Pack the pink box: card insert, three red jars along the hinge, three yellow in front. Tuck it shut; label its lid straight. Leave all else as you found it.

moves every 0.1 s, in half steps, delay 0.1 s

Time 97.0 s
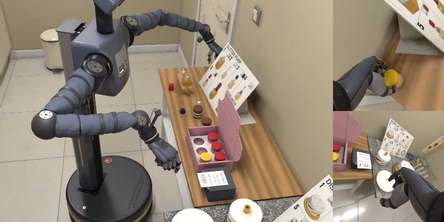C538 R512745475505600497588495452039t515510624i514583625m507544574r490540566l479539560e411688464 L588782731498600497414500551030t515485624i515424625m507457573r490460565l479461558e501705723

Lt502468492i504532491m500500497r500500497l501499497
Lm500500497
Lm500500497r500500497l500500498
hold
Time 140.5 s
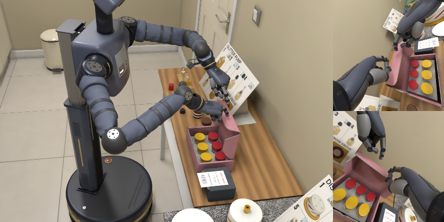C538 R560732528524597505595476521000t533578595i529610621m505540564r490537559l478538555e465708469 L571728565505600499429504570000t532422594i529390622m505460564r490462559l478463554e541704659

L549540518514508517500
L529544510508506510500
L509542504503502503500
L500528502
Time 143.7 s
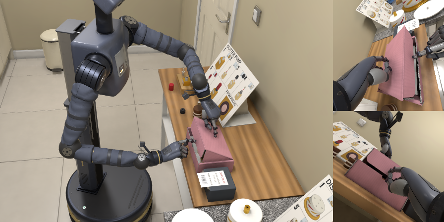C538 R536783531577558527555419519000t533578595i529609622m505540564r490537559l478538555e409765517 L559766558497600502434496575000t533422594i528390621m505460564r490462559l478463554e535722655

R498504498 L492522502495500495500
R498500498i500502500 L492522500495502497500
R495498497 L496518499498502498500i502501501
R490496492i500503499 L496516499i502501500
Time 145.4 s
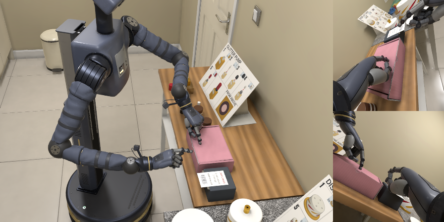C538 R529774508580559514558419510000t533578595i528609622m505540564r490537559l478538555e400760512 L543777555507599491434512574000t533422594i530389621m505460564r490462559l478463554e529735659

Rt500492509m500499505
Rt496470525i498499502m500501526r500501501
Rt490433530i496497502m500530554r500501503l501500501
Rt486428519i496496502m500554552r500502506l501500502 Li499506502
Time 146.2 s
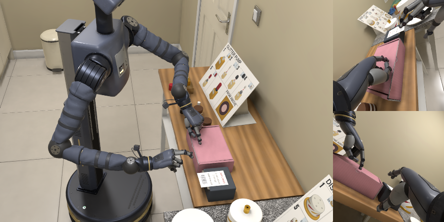C538 R529774508580559514558419510096t516490624i524603625m506603626r490540565l479538559e400760512 L543777555507599491434512574000t533422594i529390621m505460564r490462559l478463554e529735659

Rl500501501 Li500507502
hold
hold
hold
Li499506502
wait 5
R503504485496510493500t500513501i500492500m500492500 L498484502
R506508470495518485500t500517501i500489500m500488500 L503464503
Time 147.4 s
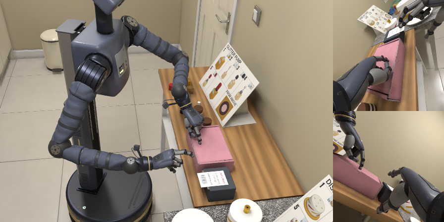C538 R529774507580558513557419510096t515489623i524604625m506606625r490540566l478539560e400761515 L543777555507599491434512574000t533422594i529391621m505460564r490462559l478463554e529735659

R507510468493522479500t500515501i500489500m500488500 L524456505504500501500i500501501
R509508469493522477500t500513500i500489500m500488500 L545458508505498505500i501496499
R512508473493524477500t500514500i500488500m500488500 L565458516508494506500i501495498
R513508475491524479500t500513500i500489500m500488500e551524572 L577456524510494508500
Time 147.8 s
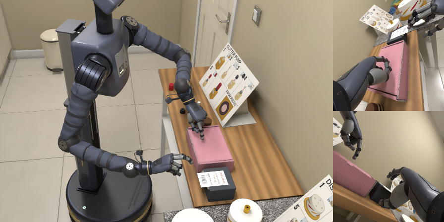C538 R531775501588547499547412506069t515507624i524590626m506591625r490540566l478539560e406768530 L547770556506600493433509574000t533422594i528394623m505460564r490462559l478463554e532731659

R515508474491524479500t500511500i500488500m500488500e555518563 L580456527508494508500
R514506472493524477500t500508500i500488500m500488500e564514557 L574460528505496505500i500499500
R517506476494520481500t500500499i500498500m500498500e561510542 L557470524
R517504478495516485500t501511498i499494499m500494499r500500498l501500498e545506519 L539482520
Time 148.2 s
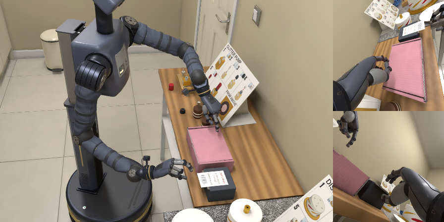C538 R534776494593531481532405504038t515522624i524574626m506575625r490540566l478539560e418772545 L563761562501600499430501572000t533422594i529390621m505460564r490462559l478463554e535722660

R511502485496510491500t500499500i500499500m500498500r500500501l501500500e523502501 L521492510
R504502491t500509499i500493499m500493499r500500499l500500499e505500495 L507496503
Rt499498501i500499500m500498500r500500501l500500501e499500494
R500500500t500507499i500496499m500496499r500500499l500500499
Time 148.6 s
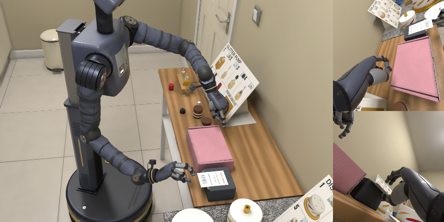C538 R536776490593523473525403504030t516526624i524570625m506571625r490540566l479539559e424773547 L568758565500600499430501572000t533422594i529390621m505460564r490462559l478463554e536720662

Rt500496501i500501501m500500501r500500501l500500501
L500500500500500502500
L500500500
Ri500501500
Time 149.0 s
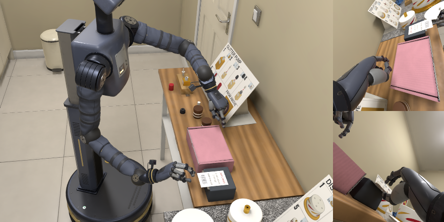C538 R536776490593524473526403504028t515526624i524569626m506569625r490540566l478539559e424773547 L568758565500600499430501572000t533422594i529390621m505460564r490462559l478463554e536720662

R502500500
R514498497500502500500e506500488
R527498494e514502478
R535500490500502500500e524502480
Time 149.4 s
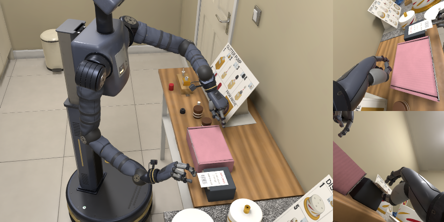C538 R538776490593524472526403504030t515524624i524569626m506569626r490540566l478539560e425773546 L568758565500600499430500572000t533422594i529390621m505460564r490462559l478463554e536719662

R537500490500502500500e530502487
R535498490500502500500
R529498491500502500500
R516500496
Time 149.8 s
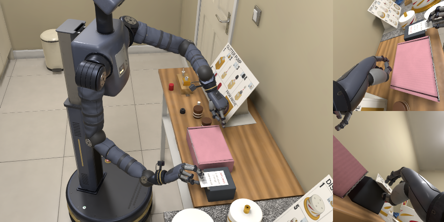C538 R547776488593523471525403504030t515524624i524569626m506569626r490540566l478539560e432774542 L568758565500600499430500572000t533422594i529390621m505460564r490462559l478463554e536720662

hold
hold
Rt500505500i500495500m500495500
Rt500506500i500494500m500494500
Ri500494500m500494500
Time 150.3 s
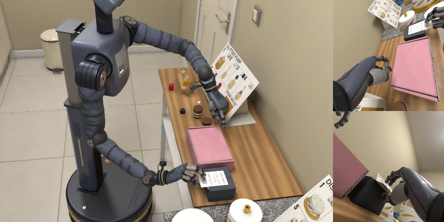C538 R547776488593523471525403504028t515525625i524568626m506568626r490540566l478539560e433774542 L568758565500600499430500572000t533422594i529390621m505460564r490462559l478463554e536720662

Rt500505500i500494500m500494500
Rt500504500i500494500m500494500
Rt500504500i500494500m500494500
Rt500505500i500494500m500494500
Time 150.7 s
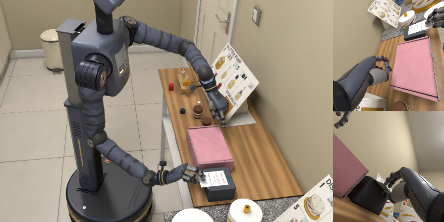C538 R547776488593523471525403504013t515532625i524560626m506560626r490540566l478539560e433774542 L568758565500600499430500572000t533422594i529390621m505460564r490462559l478463554e536720662

Rt499505500i500494500m500494500
Rt499505500i500494499m500494499
Rt500505500
Rt500505500i500498500
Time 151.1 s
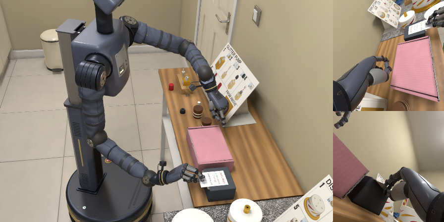C538 R547776488593523471525403504000t515538625i524554626m506552626r490540566l478539560e433774542 L568758565500600499430500572000t533422594i529390621m505460564r490462559l478463554e536720662

Rt501507498i499496499m500497499
Rt502517493i497490496m499492496r500500497l501500498
Rt503526487i496485493m498487492
Rt503527487i496485493m498487492r500500497l501500497
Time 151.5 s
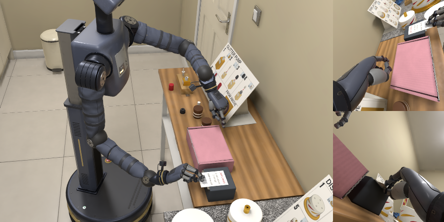C538 R547776488593523471525403504000t515540625i524552626m507551626r490540565l479539559e433774542 L568758565500600499430500572000t533422594i529390621m505460564r490462559l478463554e536720662

Rr500500497
Ri495487494r500500497l501500497e485500481
R500502500r500500497e473498461
Rr500500497l500500498e468496450
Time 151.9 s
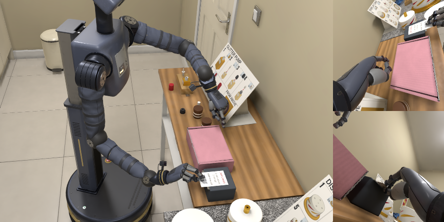C538 R547775487593523470525403503000t516540624i525551625m508550625r490540561l479539556e432774541 L568758565500600499430500572000t533422594i529390621m505460564r490462559l478463554e536720662

Rl500500498e470492449
Rr500501497l500500498e474490450
R500504502e477490452
Rl500501499e481488451
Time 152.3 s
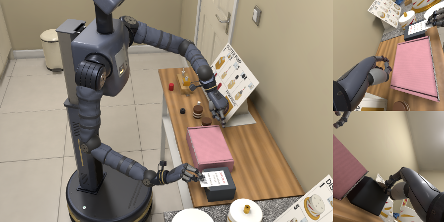C538 R547775487593523470525403504000t516541624i524551625m508550625r490540558l479539553e426772530 L568758565500600499430500572000t533422594i529390621m505460564r490462559l478463554e536719662

Re482486449
Rr499501499l500501499e484484448
Re486482448
R500502502e490480447
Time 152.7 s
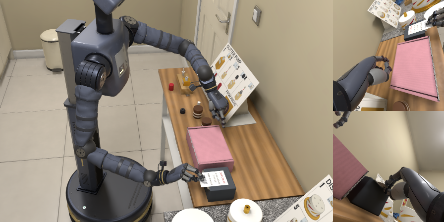C538 R547775487593523470525403503000t515540624i524551625m508550625r490541557l478541552e422769517 L568758565500600499430500572000t533422594i529390621m505460564r490462559l478463554e536720662

Rr500502499l500501499e494478446
Re495474444
Re499472443
Re503468442
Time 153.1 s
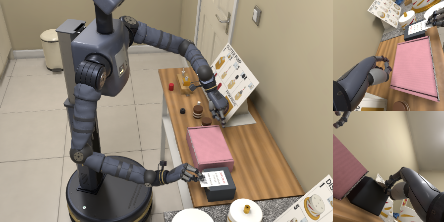C538 R547775487593523470525403503000t515541624i524551625m508550625r490543556l478542551e422765508 L568758565500600499430500572000t533422594i529390621m505460564r490462559l478463554e536720662

R501502504e507466441
R498496502e504472456
R494486501
R490480502
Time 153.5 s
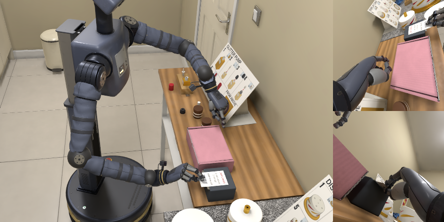C538 R547775487593523470525403503000t515541624i524551625m508550625r490543556l478542551e423759497 L568758565500600499430500572000t533422594i529390621m505460564r490462559l478463554e536720662

R486476501
R485472499
R485468497
R485462497
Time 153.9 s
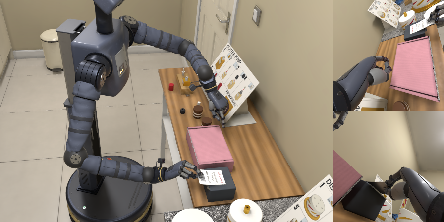C538 R545771487592523470526403503000t515541624i524551625m508550625r490543556l478542551e419757496 L568758565500600499430500572000t533422594i529390621m505460564r490462559l478463554e536719662

R485454497
R485452499
R486452501
R494454508i497488495m497486492e484490493
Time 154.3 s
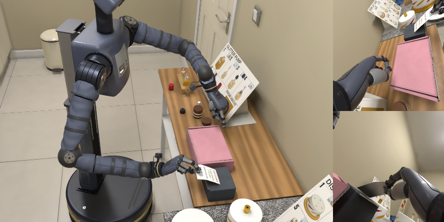C538 R542762487592524470526403503000t515541624i524551625m508550625r490543556l478542551e414755495 L568758565500600499430500572000t533422594i529390621m505460564r490462559l478463554e536720662

R502458518500498500500e494498499
R511468541e502516520
R517482568500498498500i496489495m499487493
R523490585
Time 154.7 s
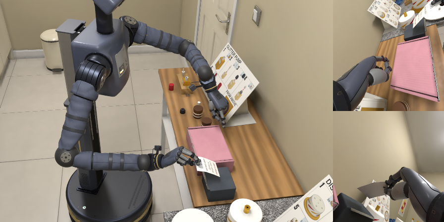C538 R542753491593524471526404503000t515541624i524551625m505550625r490543556l478542551e412755496 L568758565500600499430500572000t533422594i529390621m505460564r490462559l478463554e536720662

R526498588
R526502586500498500500t503525488i497488495m497486492
R524506587
R526506586e527530557
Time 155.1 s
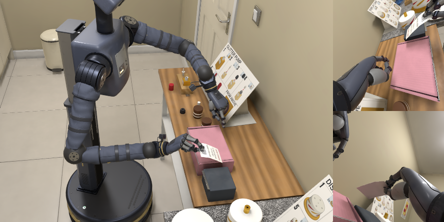C538 R547752509593523472525403504000t515541624i523551625m508550625r490543556l478542551e417764509 L568758565500600499430500572000t533422594i529390621m505460564r490462559l478463554e536719662

R526508586e531526557
R526510586e529524557
R526510586e529520557
R521508573
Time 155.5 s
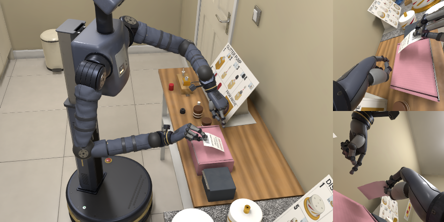C538 R552754530593523472525403504000t515541624i523552626m506550625r490543556l478542551e424771525 L568758565500600499430500572000t533422594i529390621m505460564r490462559l478463554e536720662

R515506556500498500500
R509504533
R503502514e507500496
Re504498489
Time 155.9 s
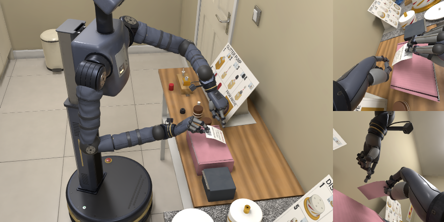C538 R555756541593523472525403504000t515541624i523552626m506550625r490543556l478542551e427772530 L568758565500600499430500572000t533422594i529390621m505460564r490462559l478463554e536720662

hold
R500500500
hold
hold
R500510500496498499500 L497504497
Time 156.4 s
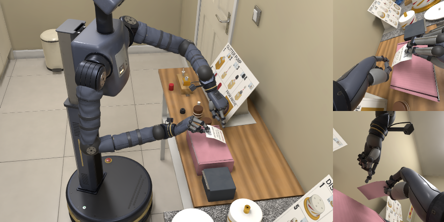C538 R555756541593523473525403504000t515541624i523552626m506550625r490543556l478542551e427772529 L568758565500600499430500572000t533422594i529390621m505460564r490462559l478463554e536720662

R498522500489496498500 L494510493
R496532501483496498500t502524488i498487494m499487492 L492516490502500500500
R494534501481496498500 L492518490
R494534499487496499500 L492516492
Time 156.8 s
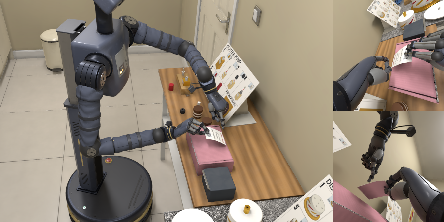C538 R555760541594520473524404512000t515541624i523551626m506550625r490543556l478542551e428771524 L567760564500600500430500572000t533422594i529390621m505460564r490462559l478463554e536720660

R492530500i497490495 L492512494
R490528500 L495508495
R490524500 L497504497
R494518499
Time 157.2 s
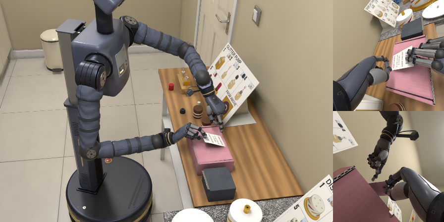C538 R553766541595518474523404517000t515541624i525550625m505550625r490543556l478542551e428770520 L566763562500600500430500572000t533422594i529390621m505460564r490462559l478463554e535722659

hold
R500502500
hold
hold
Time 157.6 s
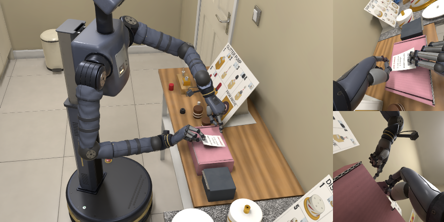C538 R552769541595518474523404517000t515541624i525550625m505550625r490543556l478542551e428770519 L566763562500600500430500572000t533422594i529390621m505460564r490462559l478463554e535722659

R498500500502504500500
R498500500504508501500
R498500500504510501500
R498498500504508501500
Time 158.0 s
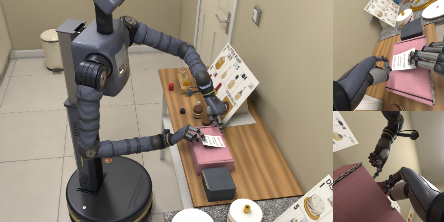C538 R552769541594519471524404515000t515541624i525550625m505550625r490543556l478542551e427770522 L566763562500600500430500572000t533422594i529390621m505460564r490462559l478463554e535722659

hold
R500500500502502500500
R500500500
hold
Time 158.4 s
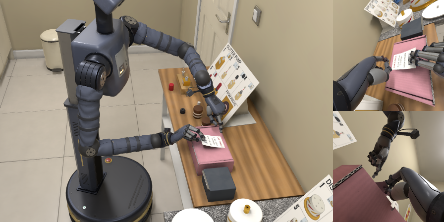C538 R552769541593520468525404512000t515541624i525550625m505550625r490543556l478542551e427771525 L566763562500600500430500572000t533422594i529390621m505460564r490462559l478463554e535722659

hold
L496514491
L492528483e497508486
R500500500 L491536479
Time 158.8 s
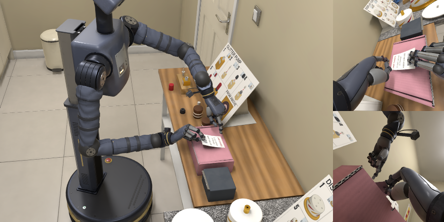C538 R552769541593520468525404512000t515541624i525550625m505550625r490543556l478542551e427771525 L565765560500600500430500572000t533422594i529390621m505460564r490462559l478463554e535723658

L492534481
L493530487
L497524495
L498520498
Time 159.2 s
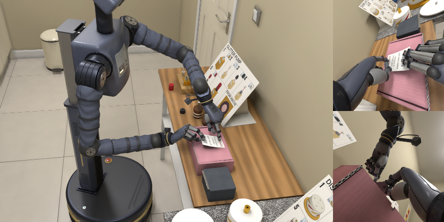C538 R552769541593520468525404512000t515541624i525550625m505550625r490543556l478542551e427771525 L564772557500600500430500571000t533422594i529390621m505460564r490462559l478463554e534725655

L500518500
L500516500
Rt501519492i496492497m500490494 L500516500
Rt500507498i499497499m500496498
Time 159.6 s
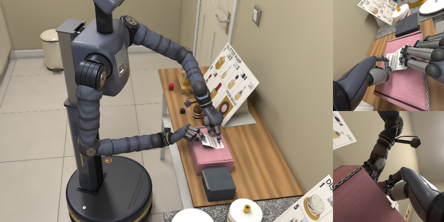C538 R552769541593520468525404512000t515541624i525550625m506550625r490543556l478542551e427771525 L564775557500600500430501572000t533422594i529390621m505460564r490462559l478463554e533727655

Rt500499500i501501500m500501500 L500512502
Rt500498500i501502500m499502500
Rt500497500i500503500m500503500
Rt500496500i500505500m499504500
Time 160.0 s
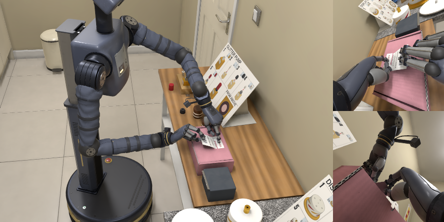C538 R552768541593520468524404512000t515538624i525552625m507552625r490543556l478542551e427771525 L564775557501600498430502572000t533422594i529389621m505460564r490462559l478463554e533728655

Rt500493500i500508500m499509500r500498504l500499504
Rt500492500i499507500l500499503 Li499502501
Rt500493500m500505500r500498507l501498505
Rt500495500r500499504l500500503
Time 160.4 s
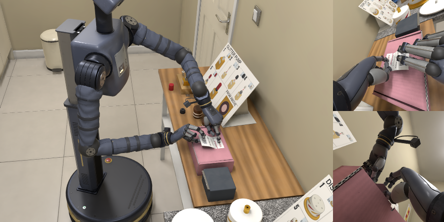C538 R552768541593520468524404512015t515531624i525560625m506561625r490541559l478541554e427771525 L564775557501600498430502572000t533422594i529389621m505460564r490462559l478463554e533728655

R500502498r500500504l500501503
R487502497r500500502l500500502 Li500502501
R472502494t500499501r500500502
R462502494r500500502e465494483
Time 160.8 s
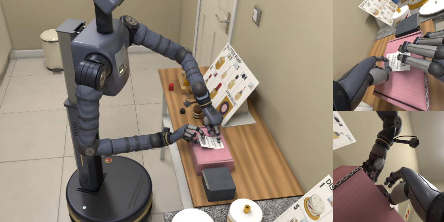C538 R549768541593520468525404512019t517527624i524561625m506561625r490541564l478540558e424771524 L564775557501600498430502572000t533422594i530389621m505460564r490462559l478463554e533728655

R457502493t498501500l501500501
R457500493r500500501 Li498503501
R461498490t498502500 Li498503501
R469492472t499502500l500499501 Li498504501
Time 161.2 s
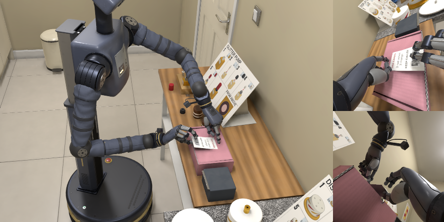C538 R541768539593520468525404512018t515528625i524561625m506561625r490541566l479540559e419770522 L564775557501600498430502572000t533422594i530388621m505460564r490462559l478463554e533728655

R474486450t499502500
R472480432t499502499 Li498505502
R467478425 Li497505502
R471480437t500501500e471468451 Li497506502
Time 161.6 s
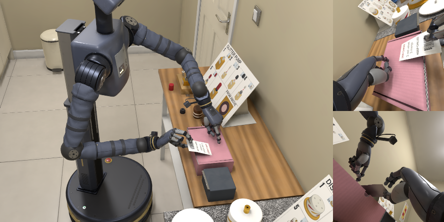C538 R535765528593520468525404512016t514531624i524561625m506561625r490541566l478539559e411765514 L564775557501600498430502572000t533422594i529389621m505460564r490462559l478463554e533728655

R482486457e481476463
R493492479t501500500
Li498506502
R502500500 Li498506503
